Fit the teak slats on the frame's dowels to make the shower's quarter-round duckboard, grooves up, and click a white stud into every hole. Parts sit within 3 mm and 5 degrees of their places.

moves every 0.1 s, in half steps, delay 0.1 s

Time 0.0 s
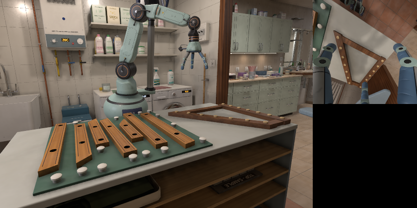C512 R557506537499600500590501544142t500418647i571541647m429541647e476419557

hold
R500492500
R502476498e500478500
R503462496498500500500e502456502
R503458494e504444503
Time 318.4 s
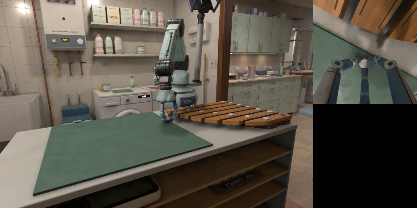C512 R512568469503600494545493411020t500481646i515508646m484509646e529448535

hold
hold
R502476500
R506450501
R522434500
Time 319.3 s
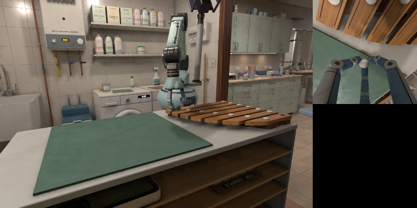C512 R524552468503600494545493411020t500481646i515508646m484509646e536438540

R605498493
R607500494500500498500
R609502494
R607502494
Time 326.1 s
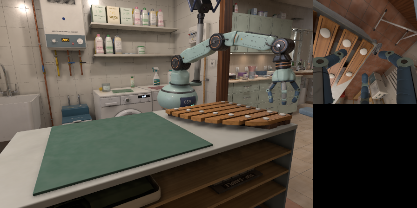C512 R648545462505599490545489411080t500447647i539523646m461523646e597469538

R464442557509500506500
R462444556509500506500t500502500
R462444556507500505500
R462442556507500505500
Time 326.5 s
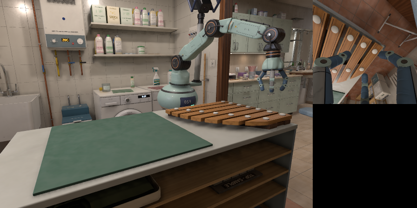C512 R640532474503600495545494411075t500454646i539523646m461523646e592448546

R467448549507500505500
R478464537508500503500
R486478524
hold
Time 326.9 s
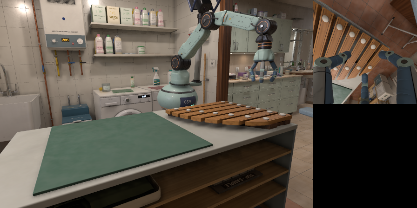C512 R634522485500600499545499411075t500454646i539523646m461523646e586434554

R498498502
hold
hold
hold
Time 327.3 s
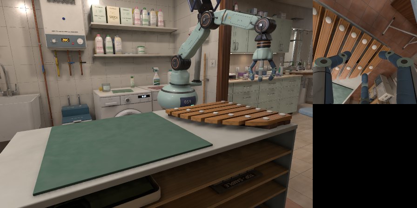C512 R633522485500600500545500411075t500454646i539523646m461523646e586434554

hold
hold
hold
hold
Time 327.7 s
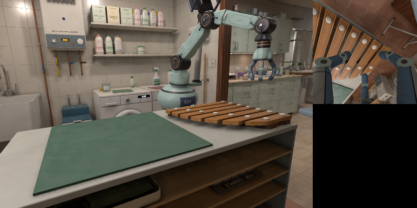C512 R633522485500600500545500411075t500454646i539523646m461523646e586434554

done
